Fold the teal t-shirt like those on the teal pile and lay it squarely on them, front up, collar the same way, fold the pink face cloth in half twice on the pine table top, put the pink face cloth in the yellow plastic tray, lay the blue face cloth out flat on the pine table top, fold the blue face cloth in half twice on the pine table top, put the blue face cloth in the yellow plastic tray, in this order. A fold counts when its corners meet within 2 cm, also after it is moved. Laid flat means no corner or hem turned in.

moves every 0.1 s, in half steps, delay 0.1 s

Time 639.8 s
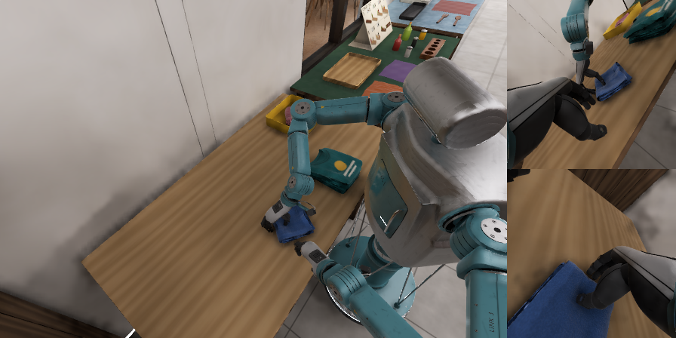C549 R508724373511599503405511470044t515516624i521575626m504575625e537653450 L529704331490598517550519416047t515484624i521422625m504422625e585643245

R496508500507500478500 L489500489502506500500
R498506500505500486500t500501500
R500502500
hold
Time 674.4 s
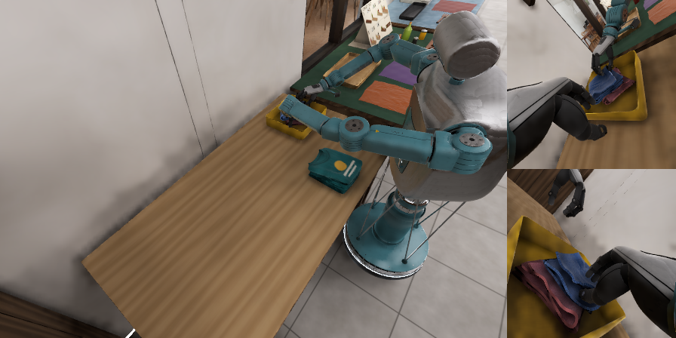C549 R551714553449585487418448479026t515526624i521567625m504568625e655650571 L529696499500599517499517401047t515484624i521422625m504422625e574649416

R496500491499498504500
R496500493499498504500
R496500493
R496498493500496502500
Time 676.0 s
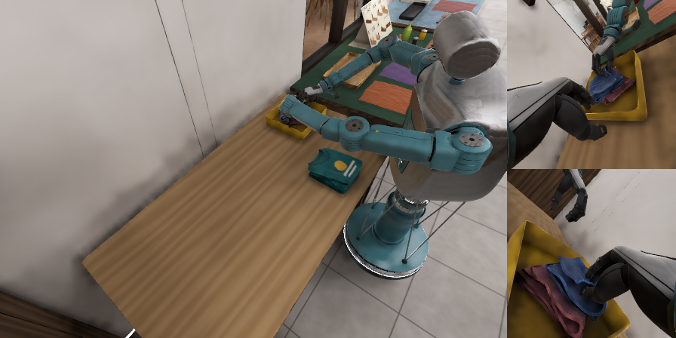C549 R550714550447583485420445476017t515531624i521564625m504563625e655651571 L529696499500599517499517401047t515484624i521422625m504422625e574649416

Rt500504500i500497500m500495500
R502502501t500505500i500496501m500495500
R502502501t500505500m500495500
Rt500505500i500495500m500495500
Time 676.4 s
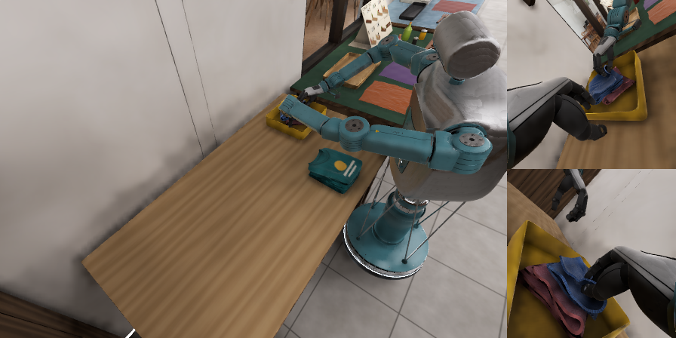C549 R550714551447583485420444476007t515536625i521560626m504556625e655651571 L529696499500599517499517401047t515484624i521422625m504422625e574649416

R502500501t500505500i500493500m500495500
R504500501t500505500i500493500m500494500
Rt500507499i500493499m500493499
Rt500505499i500492498
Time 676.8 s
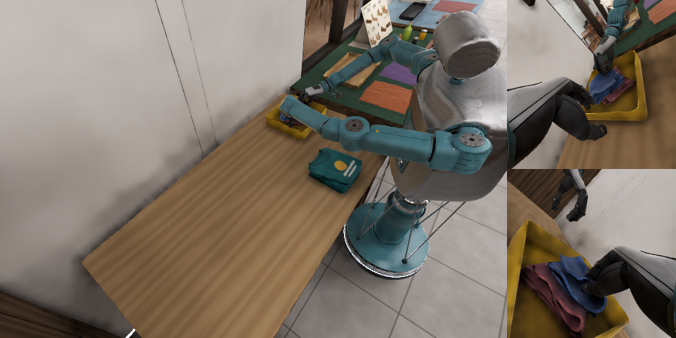C549 R551714551447583485420445476001t515538626i521555627m504553627e656651571 L529696499500599517499517401047t515484624i521422625m504422625e574649416

Rt501508497i500494498m501495497
Rt501513496i499492497m501494497
Rt502518494i499490496m501493496
Ri499490496
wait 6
R502498500498498500500
R504496499498494500500
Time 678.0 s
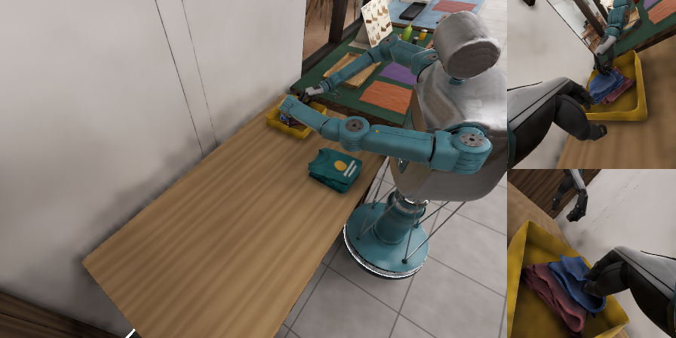C549 R551714551447583485420444476000t515538626i522552626m504552627e656651571 L529696499500599517499517401047t515484624i521422625m504422625e574649416

R504494501500492500500
R504494501500492500500
R506496499500492500500
R506498499500492500500
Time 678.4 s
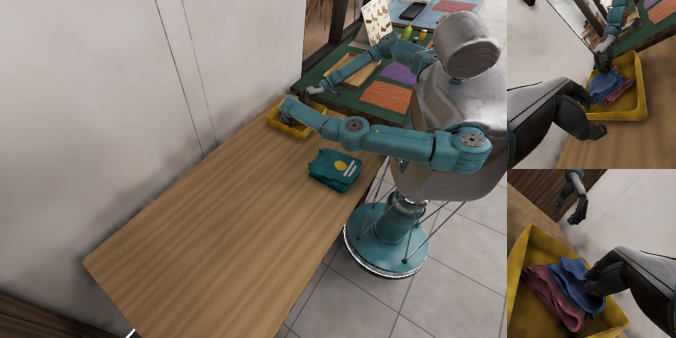C549 R552713551447583482422444473000t515538626i522552626m504552627e655648571 L529696499500599517499517401047t515484624i521422625m504422625e574649416

R504498501500492500500
R504500501500492500500
R506500501500492500500
R506500501500492500500
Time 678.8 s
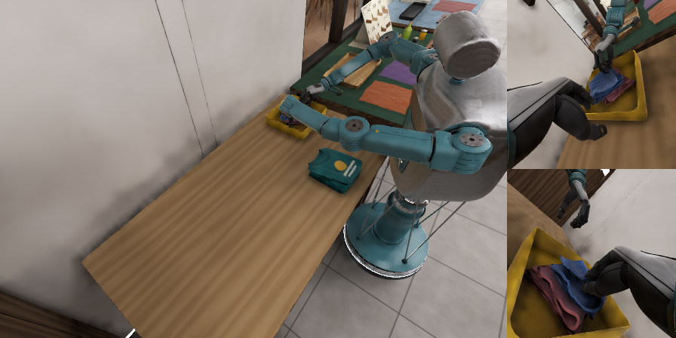C549 R553713551448583478424444468000t515538626i522552626m504552627e654647571 L529696499500599517499517401047t515484624i521422625m504422625e574649416

R506500501500490500500
R506500501500490500500
R506500501500490500500
R506500501500490500500
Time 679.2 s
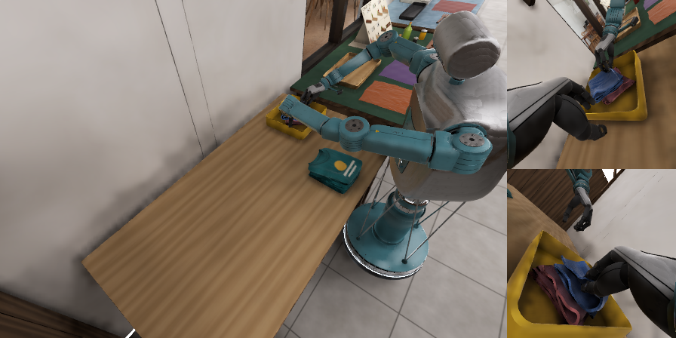C549 R554713551450583475426444463000t516538626i522552626m504552627e653646571 L529696499500599517499517401047t515484624i521422625m504422625e574649416

R504500501
hold
hold
hold
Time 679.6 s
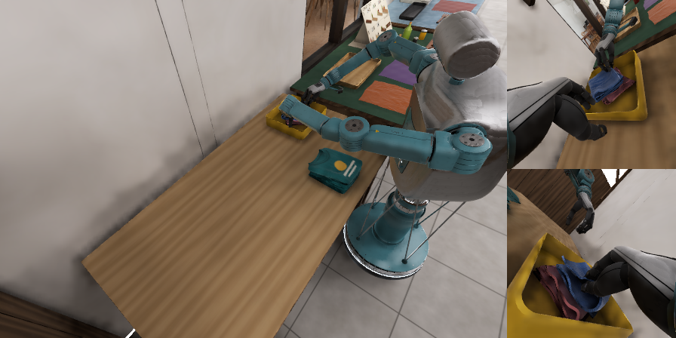C549 R555713551451583473428444460000t516538626i522552626m504552627e652645571 L529696499500599517499517401047t515484624i521422625m504422625e574649416

R500500502500498500500
R501500506501496498500
R501500506501494498500e496502499
R501500506500494500500e502510500
R504502507500494500500
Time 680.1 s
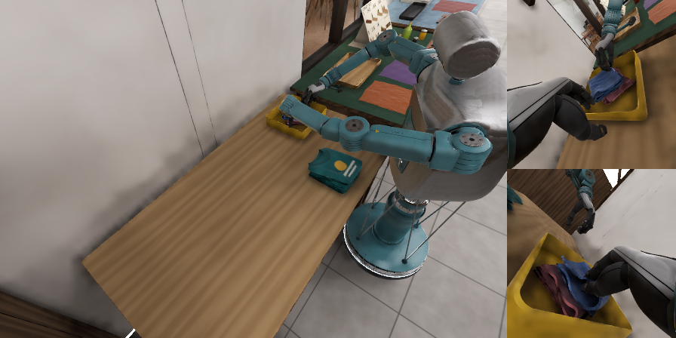C549 R556713552452583472428445457000t516538626i522552626m504552627e651645571 L529696499500599517499517401047t515484624i521422625m504422625e574649416

R504500507500494498500
R501500506501494498500
R501500506502494500500
R501500506500494500500
